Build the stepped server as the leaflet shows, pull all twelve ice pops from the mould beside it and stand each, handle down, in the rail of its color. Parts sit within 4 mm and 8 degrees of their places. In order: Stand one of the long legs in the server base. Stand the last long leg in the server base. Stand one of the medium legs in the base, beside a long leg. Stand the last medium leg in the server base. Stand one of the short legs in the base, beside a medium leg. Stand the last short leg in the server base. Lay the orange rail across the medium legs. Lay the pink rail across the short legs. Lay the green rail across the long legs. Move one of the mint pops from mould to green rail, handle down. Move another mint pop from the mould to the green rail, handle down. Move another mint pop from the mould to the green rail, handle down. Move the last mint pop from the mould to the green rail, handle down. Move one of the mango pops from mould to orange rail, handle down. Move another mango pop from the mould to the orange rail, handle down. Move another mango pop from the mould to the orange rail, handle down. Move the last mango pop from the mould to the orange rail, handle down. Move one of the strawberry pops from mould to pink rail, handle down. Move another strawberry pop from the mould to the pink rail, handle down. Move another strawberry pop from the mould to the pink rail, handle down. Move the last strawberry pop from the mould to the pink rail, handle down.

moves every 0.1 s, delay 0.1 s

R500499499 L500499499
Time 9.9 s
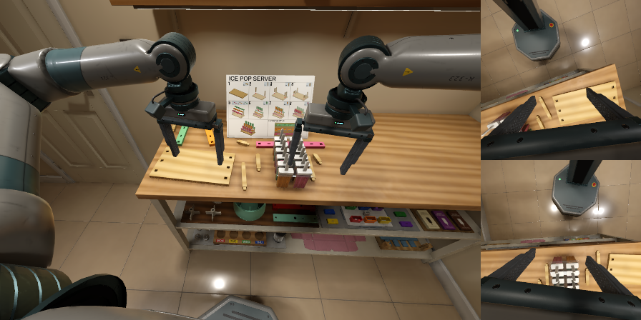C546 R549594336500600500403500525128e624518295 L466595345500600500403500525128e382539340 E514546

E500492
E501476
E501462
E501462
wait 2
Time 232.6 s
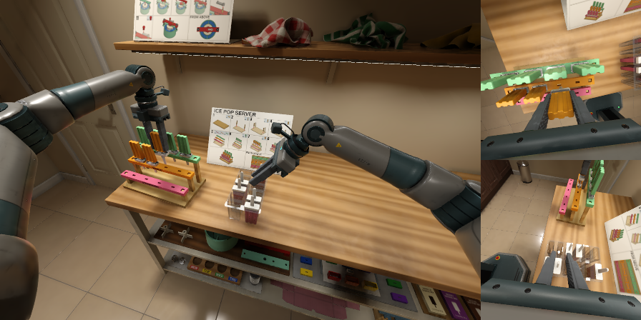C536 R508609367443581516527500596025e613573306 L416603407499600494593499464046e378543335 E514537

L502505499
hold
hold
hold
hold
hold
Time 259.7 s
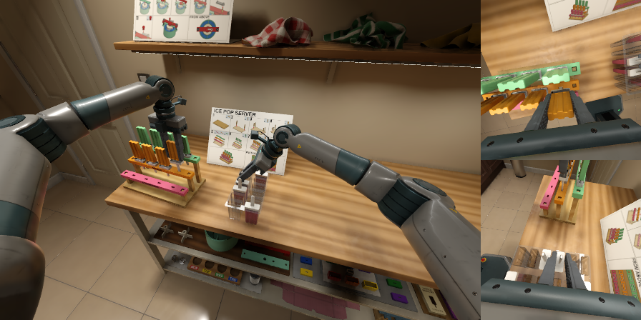C536 R497626389445582516528500596005e592578315 L432609401499600496593500463046e380551337 E514537

L501528499501499500500e500511501
L501525498e501509501
L500518498
L500508498
hold
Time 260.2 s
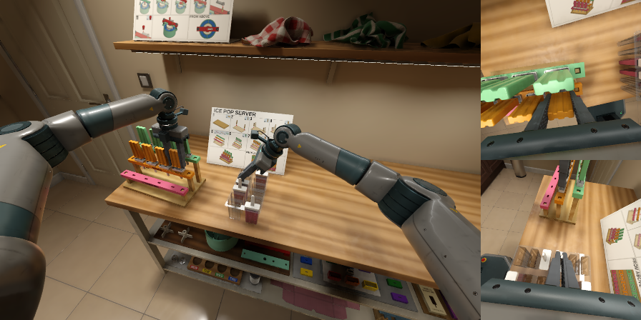C536 R498626389445582516528500596004e592578315 L432619401499600497593500464046e380554337 E514537

hold
L501499499500500500514
L501498499
L501497499
L501495499
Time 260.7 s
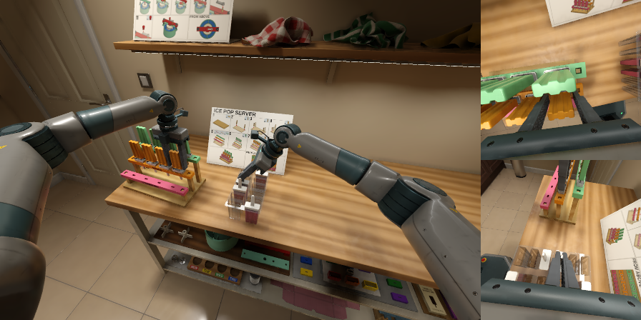C536 R498626389445582516528500596004e592578315 L432620401499600497593500464060e379555337 E514537

L501490499
L501482499
L502464499
L502448500
L503443500
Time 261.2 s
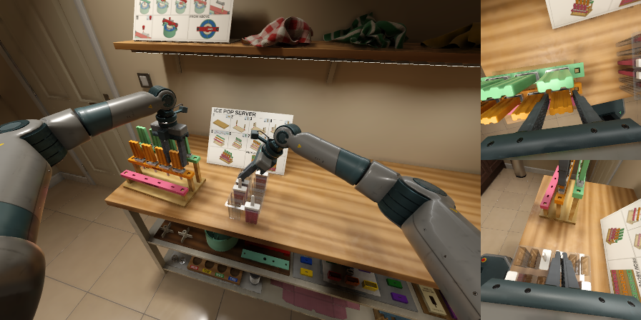C536 R498626389445582516528500596004e592578315 L432615401499600497593500464060e380552337 E514537

L506449498501501500500
L517465492505503498500
L531480484509505495500
L549497475515507491500
L562507468519508489460e482510488
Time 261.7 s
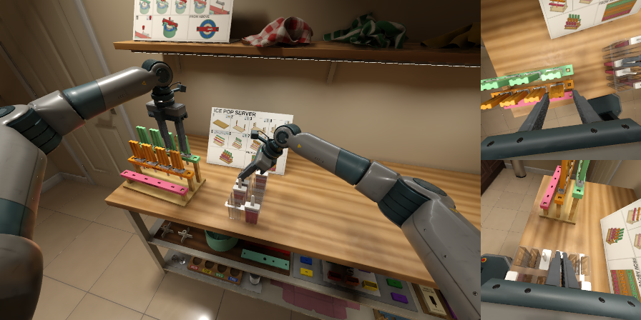C536 R497626389445582516528500596004e592578315 L437596400501600502592500461060e380545336 E514537

L570514464521509487460e485515490
L574515462522510486460e490514493
L576516461522511485476e496520498
L576515460522511485500e503522503
L576514460522511486500
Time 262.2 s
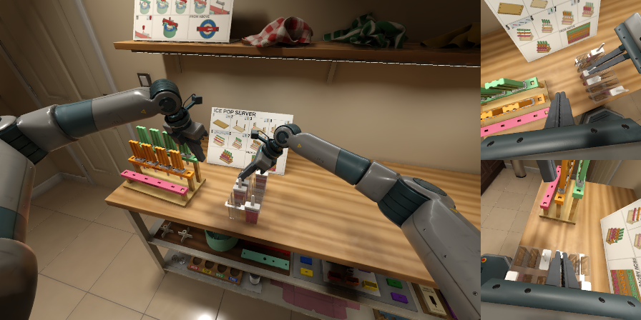C536 R498625389445582516528500596004e592578315 L465601386520593530586498449000e374550333 E514537

L575515461522511486500
L570516468520510487500
L560519478516508489500
L546524494510505493500e526532513
L535529510e525526511
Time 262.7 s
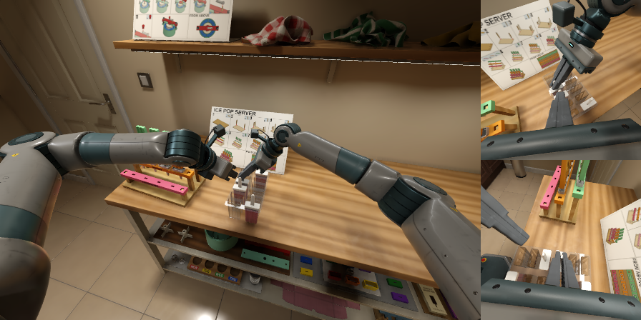C536 R497625389445582516528500596004e592578315 L495608371542574552577500437000e382563338 E514537

L529534522e524523510
L527538527e524524509
L522533524e521521507
L516524518e517515505
L509517509e508511502
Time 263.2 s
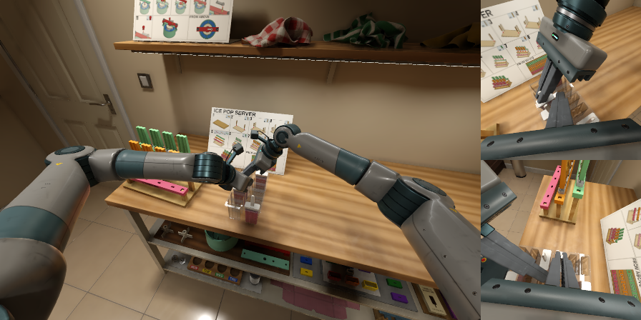C536 R497626389445582516528500596004e592578315 L508623379546571553576500435000e393574342 E514537

L503513503
L500514499
L500515497
L500515497
R501498499 L499516496
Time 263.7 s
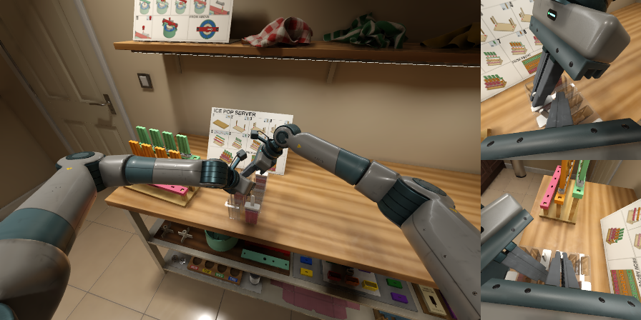C536 R497626389445582516528500596004e592578315 L510630382546571554576500435000e395578342 E514537

R501495499
R500491499 L499515496
R501487499 L499515496
R501484499
R501483499500501500500
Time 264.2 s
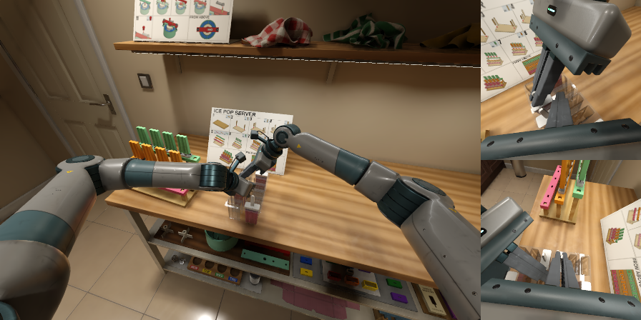C536 R497626389445582516528500596004e592578315 L510630382547569555576500435000e394580342 E514537

hold
hold
hold
R501500500
hold
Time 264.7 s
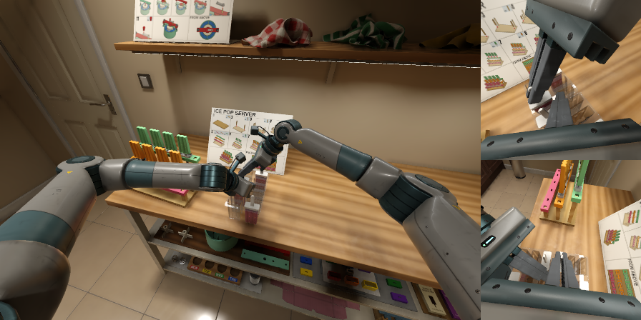C536 R497622390445582517529500596004e592576316 L510631383547569556576500435000e394580342 E514537

L499513496
L499512496
hold
L499511496
L499510496
L499509496
L500504496
L500497497
L499488496e501487504
R501497499 L496477493e497482503
